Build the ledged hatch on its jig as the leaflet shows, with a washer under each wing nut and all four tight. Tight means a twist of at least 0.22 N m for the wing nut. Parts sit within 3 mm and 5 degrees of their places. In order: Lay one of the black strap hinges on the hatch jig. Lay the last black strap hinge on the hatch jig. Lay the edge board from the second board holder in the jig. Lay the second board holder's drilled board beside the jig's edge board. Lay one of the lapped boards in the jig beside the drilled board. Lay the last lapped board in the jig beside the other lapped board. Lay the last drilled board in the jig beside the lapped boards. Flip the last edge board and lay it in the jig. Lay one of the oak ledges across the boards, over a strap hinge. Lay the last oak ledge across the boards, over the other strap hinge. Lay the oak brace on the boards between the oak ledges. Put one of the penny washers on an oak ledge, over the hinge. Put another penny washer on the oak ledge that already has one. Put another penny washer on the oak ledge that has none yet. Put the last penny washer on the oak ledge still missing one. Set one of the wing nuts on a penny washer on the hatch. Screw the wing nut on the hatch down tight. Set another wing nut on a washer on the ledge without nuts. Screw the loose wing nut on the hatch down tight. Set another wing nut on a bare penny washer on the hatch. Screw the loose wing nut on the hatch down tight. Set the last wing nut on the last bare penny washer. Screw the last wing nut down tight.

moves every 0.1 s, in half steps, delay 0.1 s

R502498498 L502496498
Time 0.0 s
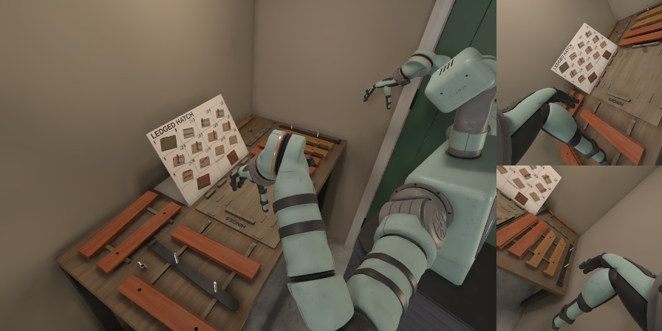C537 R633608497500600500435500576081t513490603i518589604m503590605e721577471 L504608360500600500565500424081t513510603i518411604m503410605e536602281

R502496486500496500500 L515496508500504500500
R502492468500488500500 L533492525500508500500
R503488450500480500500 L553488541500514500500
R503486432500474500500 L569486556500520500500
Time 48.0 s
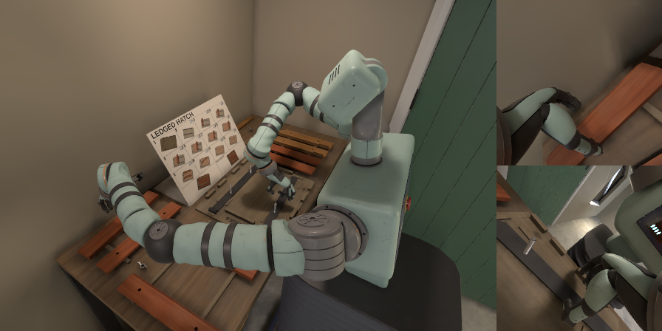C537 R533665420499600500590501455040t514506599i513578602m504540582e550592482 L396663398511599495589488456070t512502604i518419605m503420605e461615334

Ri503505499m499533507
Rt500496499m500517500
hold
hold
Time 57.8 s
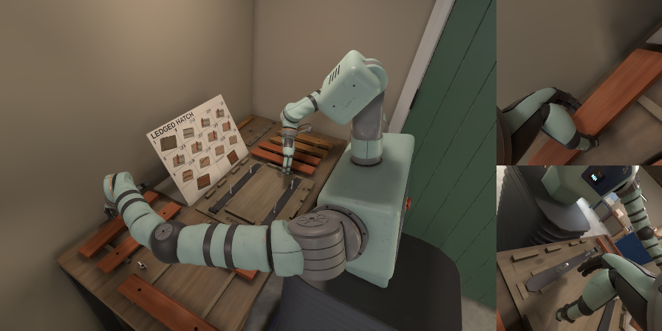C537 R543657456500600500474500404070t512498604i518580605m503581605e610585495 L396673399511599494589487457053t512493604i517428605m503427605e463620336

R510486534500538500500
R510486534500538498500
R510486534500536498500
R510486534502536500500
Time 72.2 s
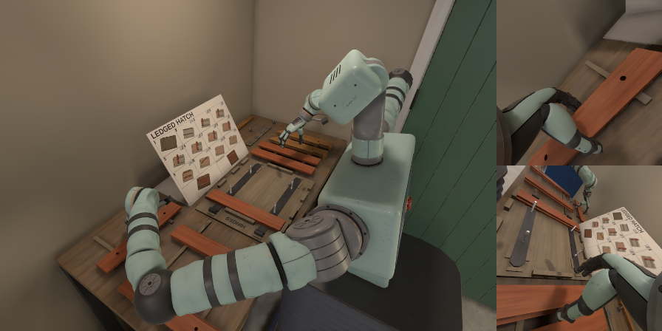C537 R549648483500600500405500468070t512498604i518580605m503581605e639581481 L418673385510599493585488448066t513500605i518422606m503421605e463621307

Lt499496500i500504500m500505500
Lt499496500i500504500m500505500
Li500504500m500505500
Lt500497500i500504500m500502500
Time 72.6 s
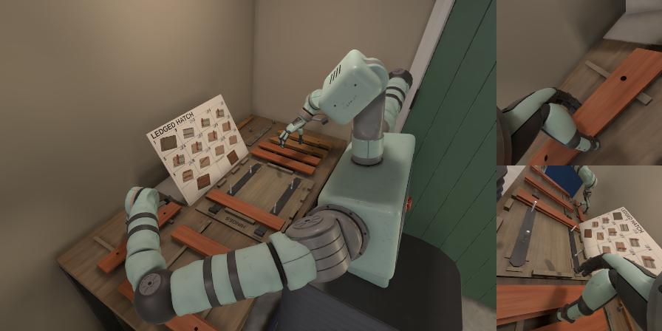C537 R549648483500600500405500468070t512498604i518580605m503581605e639581482 L418673385510599493585488448056t513496605i517426606m503427606e463621307

Lt500501500i500499500m500499500
Lt500493500i500503500m500503499
Lt501485499i500509500m500506499
Lt501478498i500514499m500508499
Lt501480498
Lt501479498i500514499m500509499
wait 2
L504470497
L509444495500504500500
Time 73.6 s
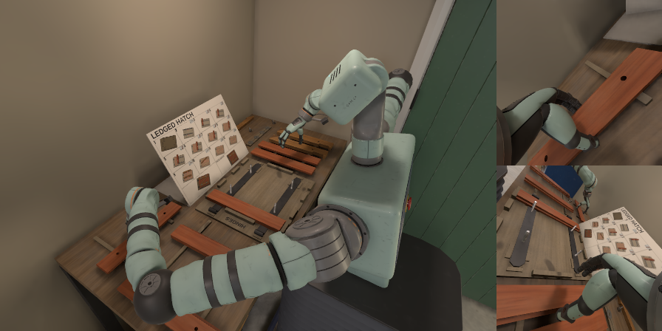C537 R549648483500600500405500468070t512498604i518580605m503581605e639581482 L418673385510599493585488448053t513494605i518429606m503428605e463621307

L528434486502514500500
L546436474500524500500
L557456467500532500500
L563482466500536498500
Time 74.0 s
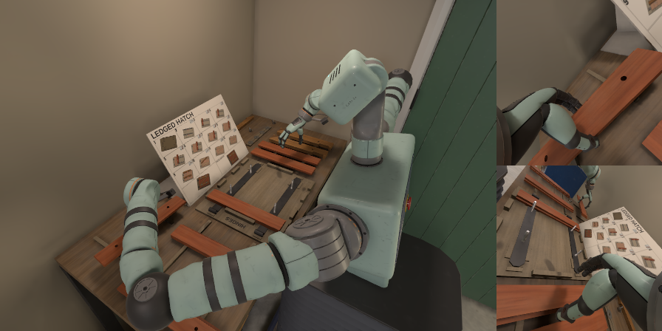C537 R549648483500600500405500468070t512498604i518580605m503581605e639581481 L422662383509599493581489442053t513494605i518429606m503428605e464614301

L566492473500536498500
L567494483498536498500
L569494495498536498500
L572494508500536498500
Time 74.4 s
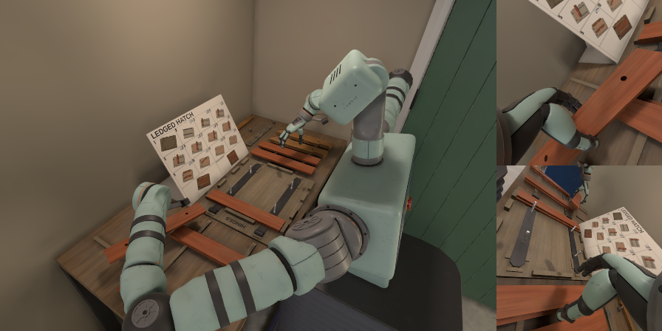C537 R549648483500600500405500468070t512498604i518580605m503581605e639581482 L438658376506599490560488421053t513494605i518429606m503428605e467611290

L573494524500536498500
L574494536500536498500
L576494547500538498500
L577492555500536500500
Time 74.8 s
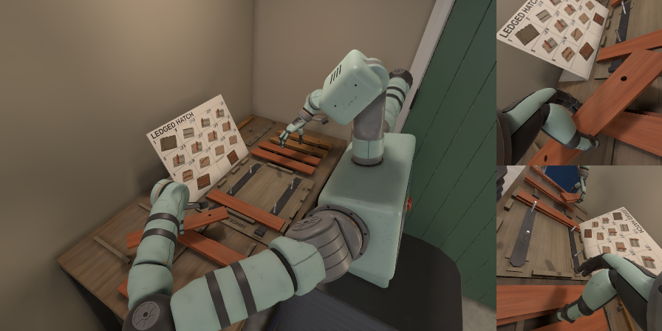C537 R549648483500600500405500468070t512498604i518580605m503581605e639581482 L454657381504599489536488408053t513494605i518429606m503428605e467611291

L577492557500536500500
L577492557500536498500
L577494557500536498500
L577492557500536500500
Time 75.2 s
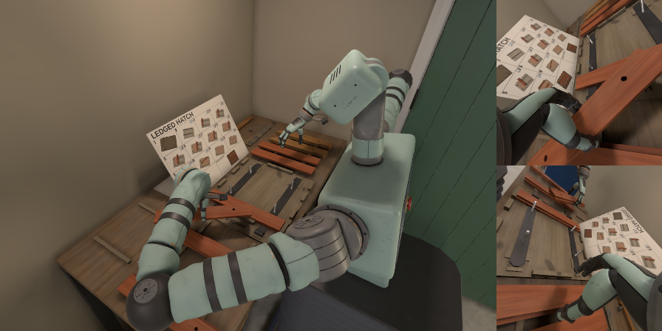C537 R549648483500600500405500468070t512498604i518580605m503581605e639581482 L470656394501599488509488401053t513494605i518429606m503428605e463615303

L577492555500536500500
L577492555502536500500
L577494555502534498500
L577494555500534498500
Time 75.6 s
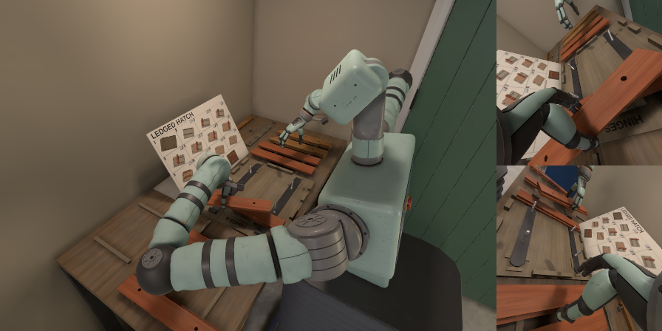C537 R549648483500600500405500468070t512498604i518580605m503581605e639581482 L487655407497599488481487403053t513494605i518429606m503428605e461618321

L575492555500536500500e512514588
L570494552502534500500
L552508537502524498500
L530520518502512500500
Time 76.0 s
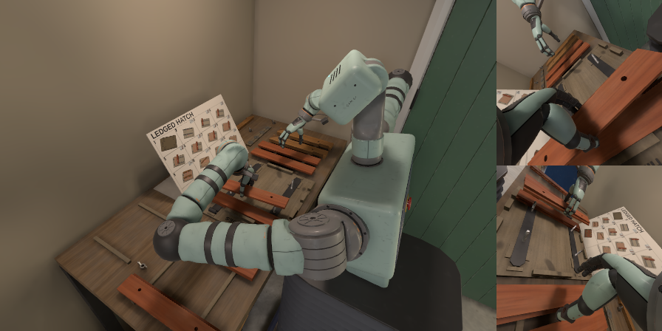C537 R549648483500600500405500468070t512498604i518580605m503581605e639581481 L504655420494599489456487411053t513494605i518429606m503428605e463620340

L512514504502504500500
hold
hold
hold
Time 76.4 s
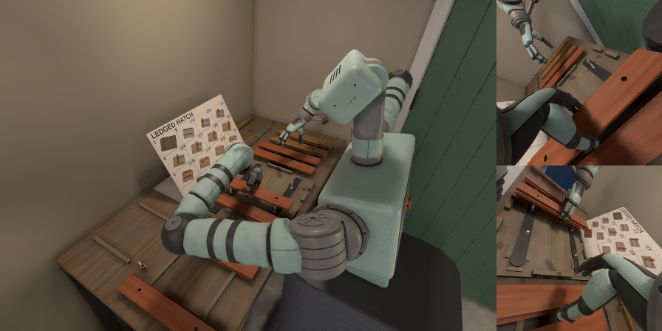C537 R549648483500600500405500468070t512498604i518580605m503581605e639581481 L508658423493599489451488414053t513494605i518429606m503428605e465623344

L500500498502504498500
L500504498502508498500
L500506498
L502508498
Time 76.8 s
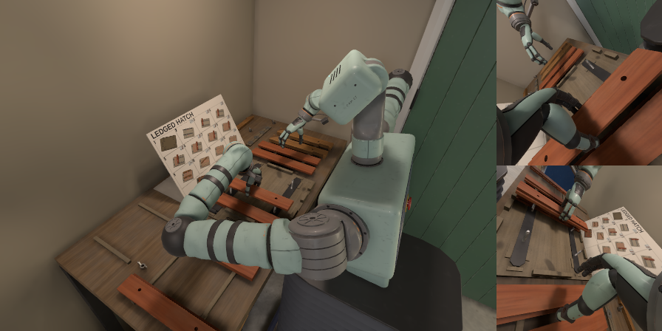C537 R549648483500600500405500468070t512498604i518580605m503581605e639581481 L507659423494599491448489415053t513494605i518429606m503428605e465624343

L502508498
L502504500
L500502500
L496502497
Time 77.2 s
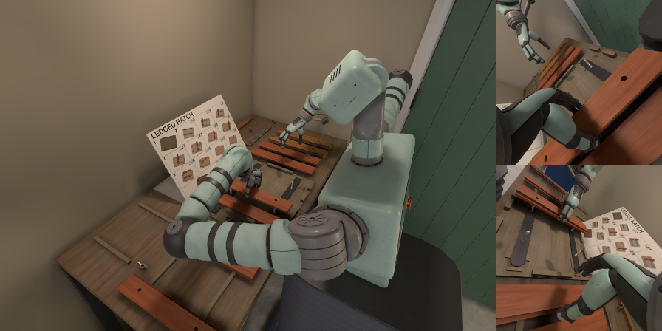C537 R549648483500600500405500468070t512498604i518580605m503581605e639581481 L508661423494599491448489415053t513494605i518429606m503429605e466626343

L497502496
L501498494
L503498494
L504500497
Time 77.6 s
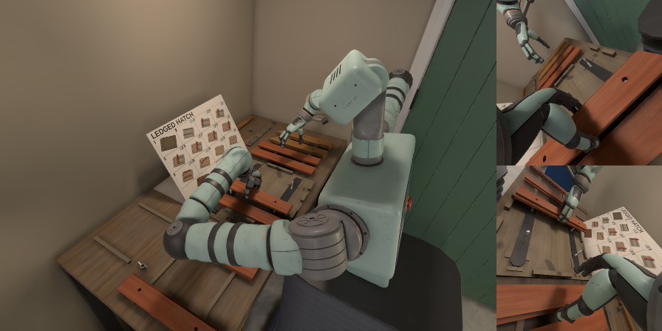C537 R549648483500600500405500468070t512498604i518580605m503581605e639581482 L507662423494599491448489415053t513494605i518429606m503429605e466626343

L504502499
L500506500
L500512498
L500518498
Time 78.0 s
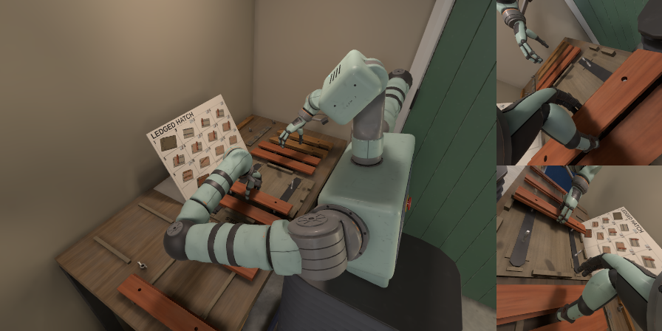C537 R549648483500600500405500468070t512498604i518580605m503581605e639581481 L508663423494599491448489415053t513494605i518429606m503429605e466627343

L502518500
L504514503
L503508504
L505502505
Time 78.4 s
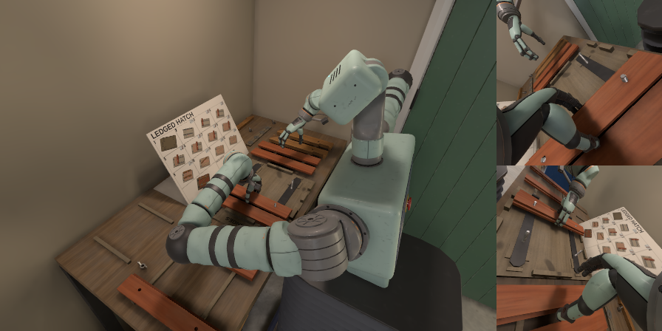C537 R549648483500600500405500468070t512498604i518580605m503581605e639581481 L508667423494599491448489415053t513495605i518430606m503429605e467630343

L504502503
L502504498t500483498i499509499m501505499
L502502498t500494500i500502500m500501500
Lt501500500i500499500m500499500
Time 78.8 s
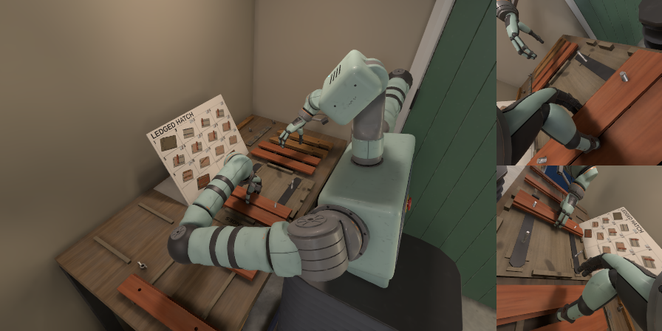C537 R549648483500600500405500468070t512498604i518580605m503581605e639581481 L508669424494599491448489415053t513495605i518430606m503430605e468631343

Lt500501500i500498500m500498500
Lt500501500i500497500m500497500
Lt500501500i500497500m500497500
Li500497500m500497500
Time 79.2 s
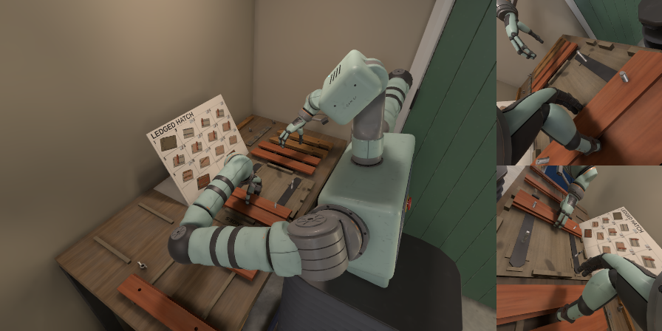C537 R549648483500600500405500468070t512498604i518580605m503581605e639581482 L508669424494599491448489415057t513498604i518429606m504428605e468631343

hold
Lt500500501
hold
hold
hold
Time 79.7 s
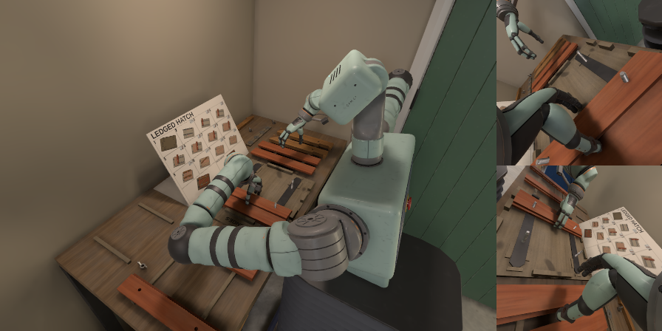C537 R549648483500600500405500468070t512498604i518580605m503581605e639581481 L508669424494599491448489415062t513499605i518425606m504425605e468631343

hold
hold
Lt500499499
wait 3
L501498496496500501500t500502500i500496500m500496500
L501498494489500505500t500503500
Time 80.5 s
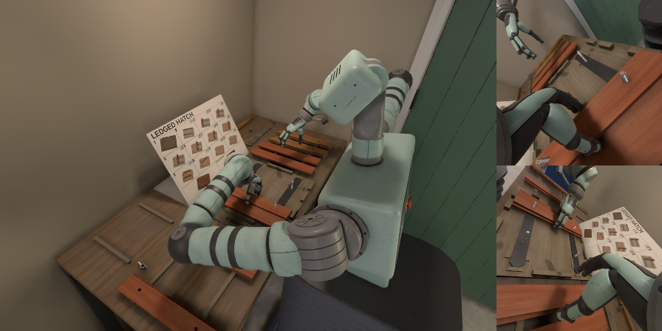C537 R549648483500600500405500468070t512498604i518580605m503581605e639581482 L508669424494599491448489415061t513499604i518425606m504425605e468631343

L501498494489500507500t500502500
L501498494491500507500t500499500
Lt500499500
hold
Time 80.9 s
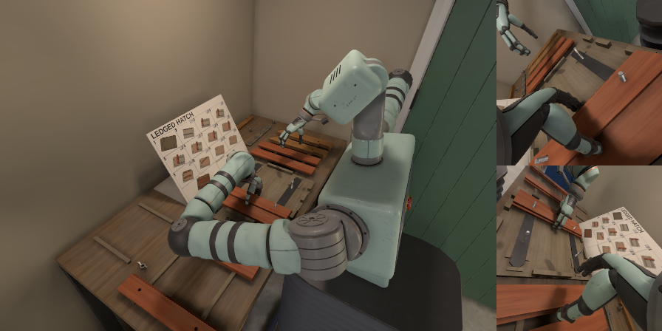C537 R549648483500600500405500468070t512498604i518580605m503581605e639581482 L508669423490598483448480417067t513501604i518422606m503421605e467628346

hold
Lt500494500i500503500m500505500
hold
Lt500494500i500503500m500505500
Lt500495500i500503500m500505500
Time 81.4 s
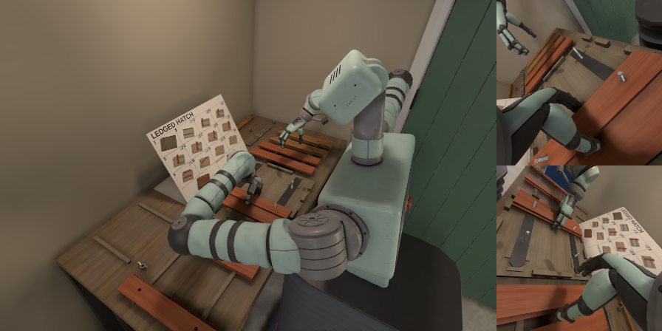C537 R549648483500600500405500468070t512498604i518580605m503581605e639581482 L508669423490598483449480417062t513498604i518423606m504424605e467627346

Lt500495500i500503500m499500500
Lt499500500i500503500m500499500
Lt500496500i500501500m500502500
Lt500488500i500506500m500506500
Lt501480498i500511500m500508499
Lt501478498i500513500m500508499
Lt501478497i499513499m500509499
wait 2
L498492498509500495500
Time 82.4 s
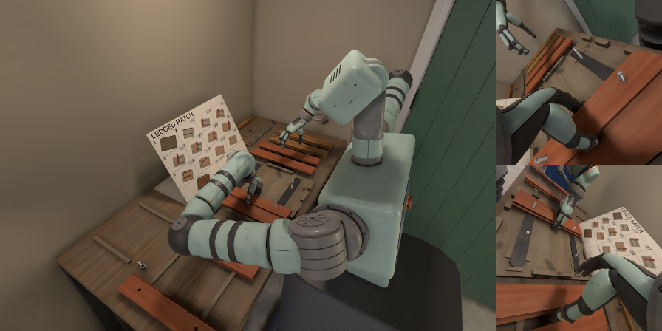C537 R549648483500600500405500468070t512498604i518580605m503581605e639581482 L508669423490598483448480417053t513492605i517427605m503427605e467627346

L496486497517500490500
L498488500513500492500
L502492502
L503496504
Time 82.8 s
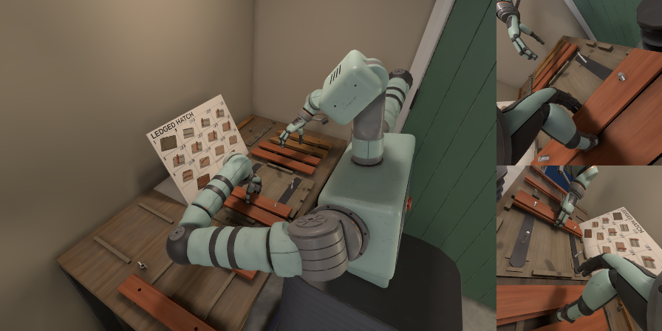C537 R549648483500600500405500468070t512498604i518580605m503581605e639581482 L508668423494599491448489416053t513492605i517427605m503427605e467630342

L503498506
L503500504
L504502503t500482498i500507500m500504499
L502502502t500493500i500502500m500501500
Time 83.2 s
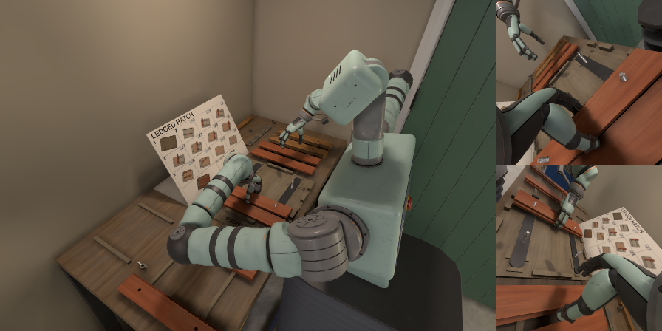C537 R549648483500600500405500468070t512498604i518580605m503581605e639581482 L508668423495599491447489416053t513495605i517429605m503429605e467630343

Lt500499500i500499500m500499500
Lt500501500i500498500m500498500
Li500497500m500497500
Lt499500500i500496500m500496500
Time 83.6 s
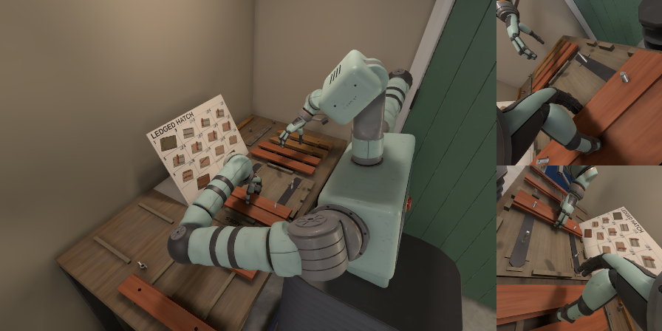C537 R549648483500600500405500468070t512498604i518580605m503581605e639581482 L508669424495599491448490415058t514498604i518428605m503428605e468631343

Lt499501500i500496500m500496500
hold
hold
hold
hold
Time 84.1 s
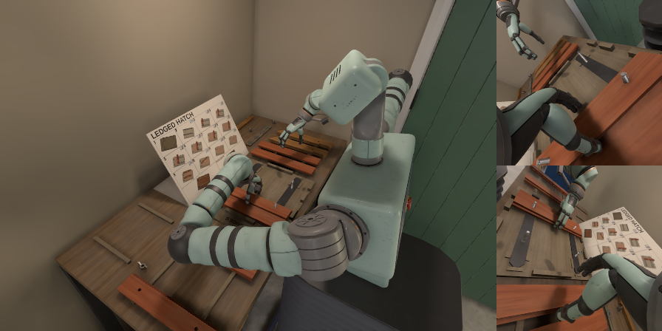C537 R549648483500600500405500468070t512498604i518580605m503581605e639581482 L508669424495599491448490415064t513500605i518424605m503423605e468631343

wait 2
Lt499499501
Lt500499500
Lt500501500i500498500m500498500
L501498496496500501500
L499500496491500505500
L499502496491500507500
L499502496491500507500
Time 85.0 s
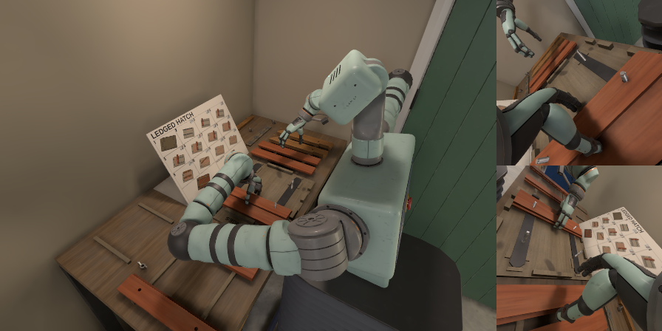C537 R549648483500600500405500468070t512498604i518580605m503581605e639581482 L508669424492599487448485416066t513500604i518422605m503422605e468629344

hold
hold
L501496496
Lt500495500i500504500m500505500
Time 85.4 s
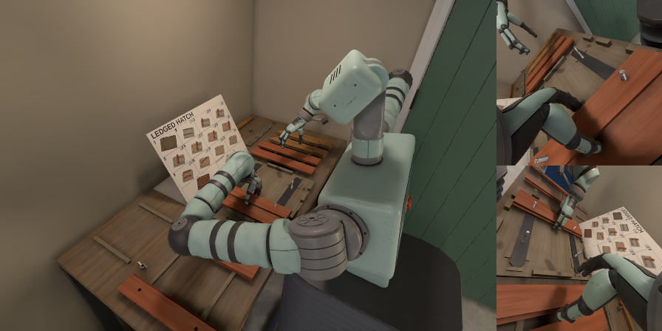C537 R549648483500600500405500468070t512498604i518580605m503581605e639581482 L508670423490598484448481416066t513500604i518422605m503422605e468628346

hold
Lt500495500i500504500m500505500
Lt500495500i500504500m500505500
Lt500495500i500504500m500505500
Lt499500500i500499500m501500500
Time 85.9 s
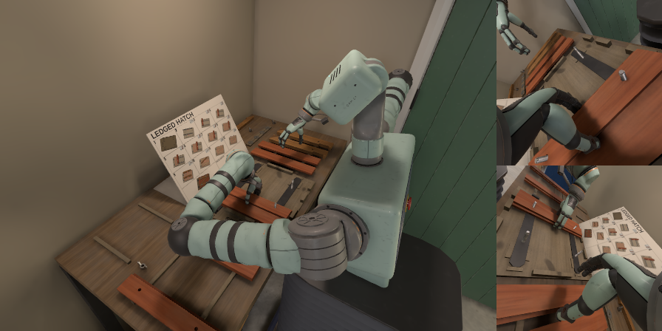C537 R549648483500600500405500468070t512498604i518580605m503581605e639581482 L508670423490598484448481416055t513494604i518427605m503427605e467628346

Lt500493500i500504500m500502500
Lt500484499i500509500m500505499
Lt501478498i500514499m500508499
hold
Lt501478497i499514499m500509499
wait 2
L501492496506500497500
L501488496511500493500e501520480
L501480496511500493500
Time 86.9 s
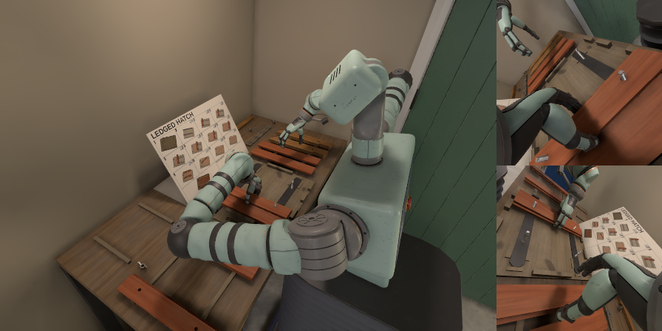C537 R549648483500600500405500468070t512498604i518580605m503581605e639581481 L508669423491599486448483416053t513493605i517428605m503427605e467628345

L501474496507500495500
L501466496
L500458498502500500500
L500456498
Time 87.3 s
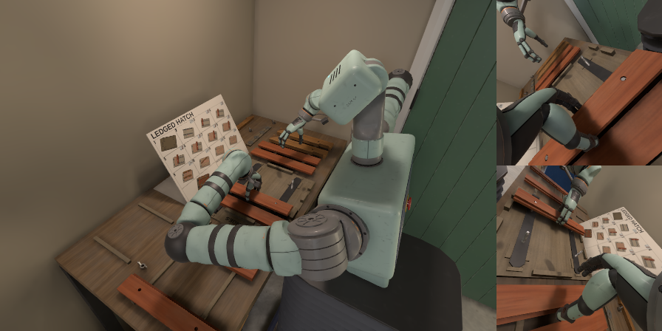C537 R549648483500600500405500468070t512498604i518580605m503581605e639581481 L508664423495599491448490416053t513493605i517428605m503427605e467628342

L500462498
L500476498
hold
hold
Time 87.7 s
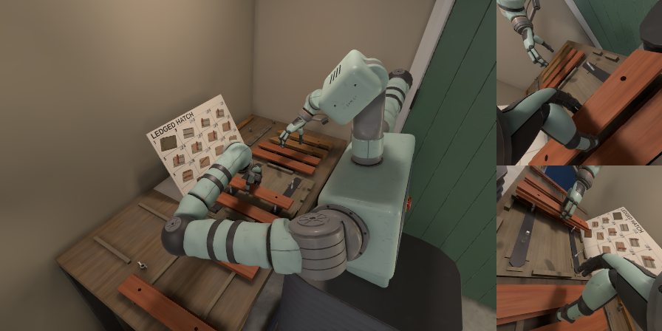C537 R549648483500600500405500468070t512498604i518580605m503581605e639581481 L508657423495600492448490415053t513493605i517428605m503427605e465623343

hold
hold
R487500478500494502500 L487492474
R472502456499488504500t500502500i500498500m500498500 L471486448
R458504436499484506500t500505501i500496501m500499500 L457484428
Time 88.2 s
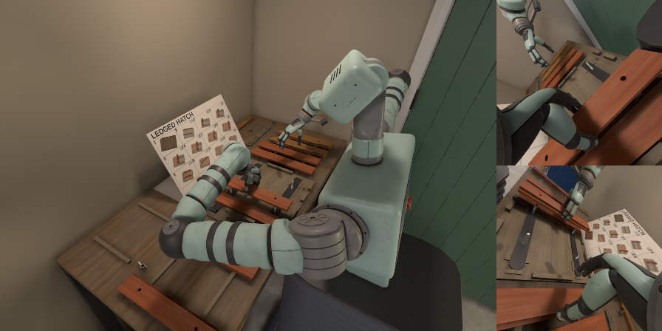C537 R547649480499600499406499466070t512498604i518580605m503581605e638581482 L505656420495599492448490415053t513493605i517428605m503427605e464623341

R450508423497480508500t500502500i500499500m500498500 L449480414e486490407
R446508418497476510500 L446478408498500500500e491486400
R446508418495476509500 L446480408
R446510418495478507500 L446478408
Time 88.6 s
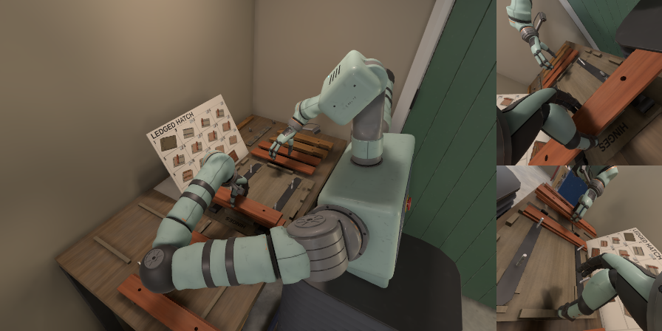C537 R536651463494600497413493451066t512501604i518578605m503579605e627582489 L494653401495600492448490415053t513493605i517428605m503427605e461620321

R446510418495478507500 L447478412
R447508416495476509500e400512523 L459482428
R446508418495476509500 L470488450
R446510420495476507500 L485492474
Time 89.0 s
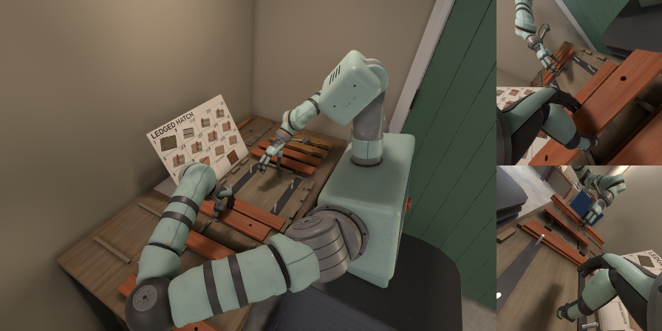C537 R525654447490599492422487438066t512500604i518579605m503579605e607585495 L485649386495600492448490415053t513493605i517428605m503427605e464614299

R446512420493478507500 L497496492
R446510422493478507500
R446510420493478507500e397526486
R448508420493478507500e404530481 L502496498
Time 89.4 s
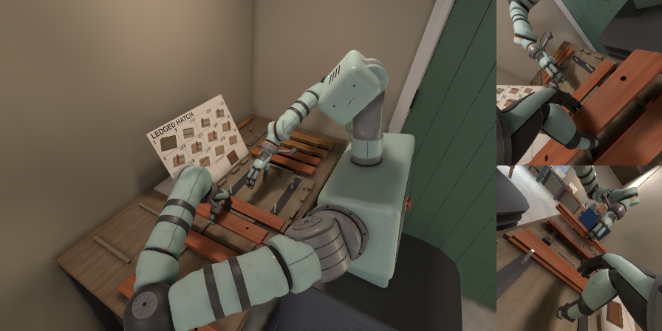C537 R511657427488598484437480425066t512500604i518579605m503579605e584590496 L483649382495599491448490415053t513493605i517428605m503427605e465613296

R451510427493478507500e416540479
R465520449495486505500
R481524473497494504500
R495518489
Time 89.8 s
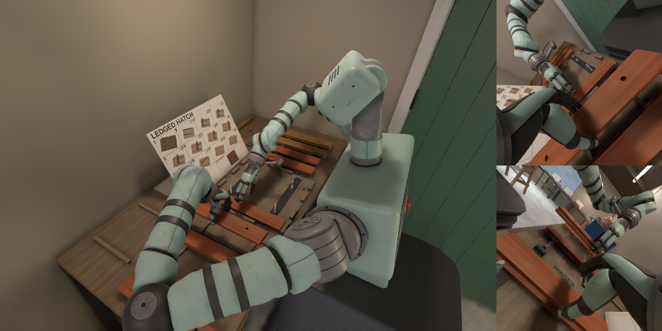C537 R502661414487597479448475418066t512500604i518579605m503579605e566596492 L482649382495599491448490415053t513493605i517428605m503427605e465613296

R502504498500500502500
hold
hold
hold
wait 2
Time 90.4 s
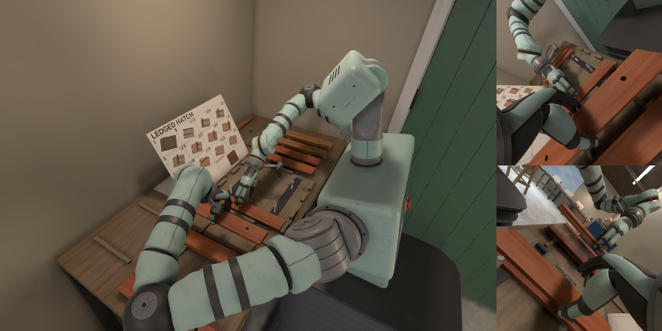C537 R501663413486597478449474418066t512500604i518579605m503579605e565598491 L483649382495599491448490415053t513493605i517428605m503427605e465613296

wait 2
R504514499
R504528499
R504530497498498500500
R503528496
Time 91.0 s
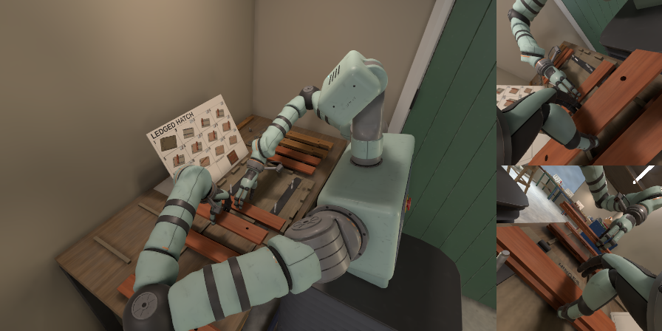C537 R501666413486597478449474418066t512500604i518579605m503579605e564601491 L483649382495599491448490415053t513493605i517428605m503427605e465613296

R501516494
R497504490
R496498487
R496498487
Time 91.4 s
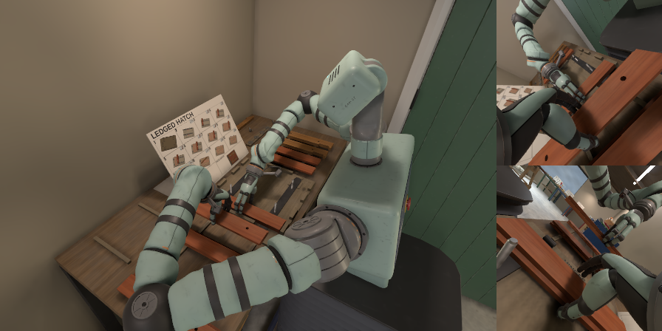C537 R501670412487596477450474418066t512500604i518579605m503579605e563605490 L483649382495599491448490415053t513493605i517428605m503427605e465613296

hold
R503496496
R508488503t501503501
R511478510
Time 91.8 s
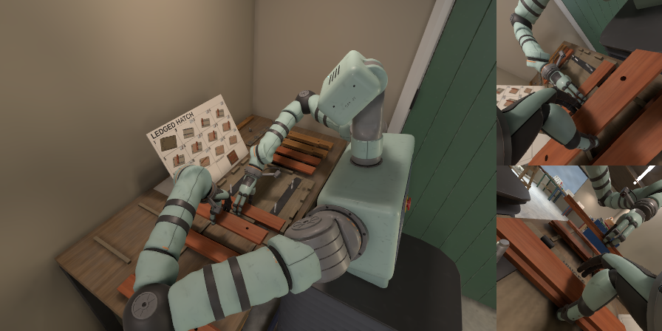C537 R500670411487597477449474418068t512498604i518579605m503579605e561604490 L483649382495599491448490415053t513493605i517428605m503427605e465613296

R509464507
R506458503
R502472498t500499500
hold
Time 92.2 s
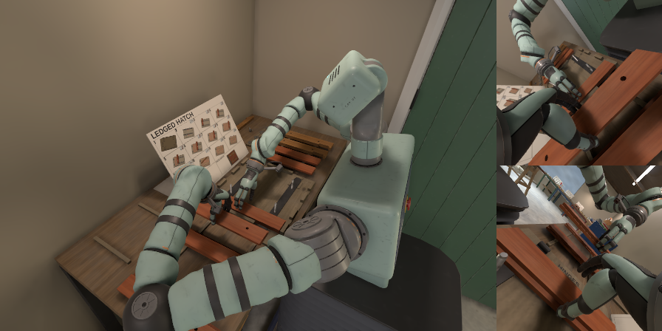C537 R501664412487596477450474418065t513501605i518579605m503579605e564600491 L483649382495599491448490415053t513493605i517428605m503427605e465613296

hold
hold
R506492513502508500500
R508486529506516499500t500498500i500502500m500502500e516460504
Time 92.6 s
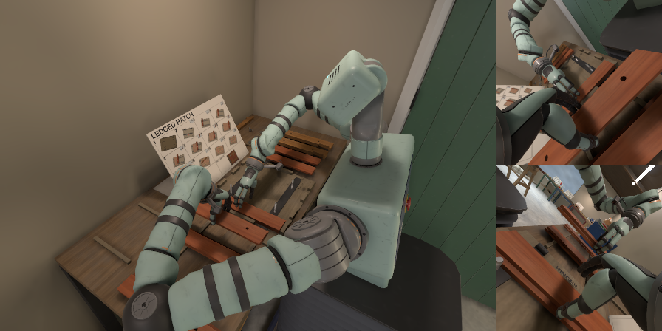C537 R501663413487597478449474418066t513500605i518579605m503579605e564600491 L482649382495599491448490415053t513493605i517428605m503427605e465613296

R510480544507522495500e522450503
R513476552507528493500e533454507
R513476556509530493500
R510476558509530491500 L504496503
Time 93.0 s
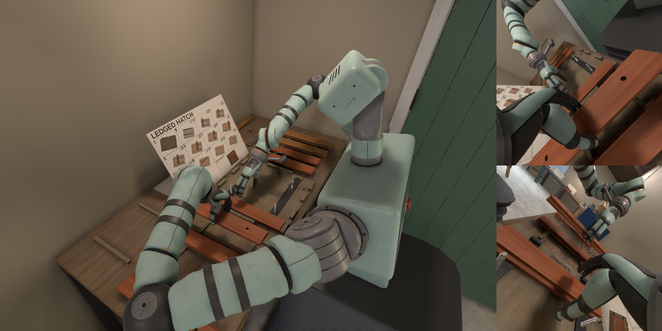C537 R503659424487598485433480428070t513498605i518581605m503580605e571590493 L483649382495599491448490415053t513493605i517428605m503427605e465613296

R510476558509530491500 L514498518
R512474558507530491500 L525502538
R512474560507530491500 L537504557500498500500
R510476560507530491500 L545506571
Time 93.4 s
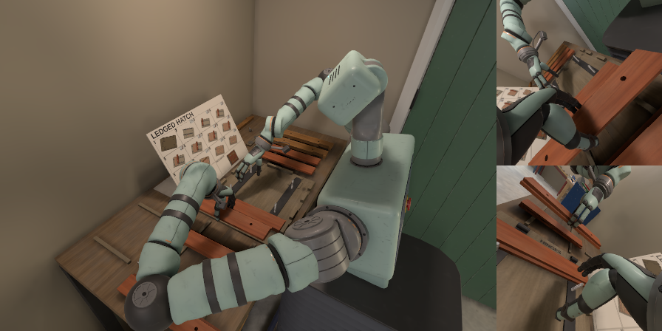C537 R505654436490599493419488442070t513498605i518581605m503581605e581584494 L485649386495599491448490415053t513493605i517428605m503427605e463614301

R510476558505530491500 L548506575
R511478554505528491500 L550506577502498502500
R509482542505522491500 L550506577e504522593
R504486529503516494500 L550506575
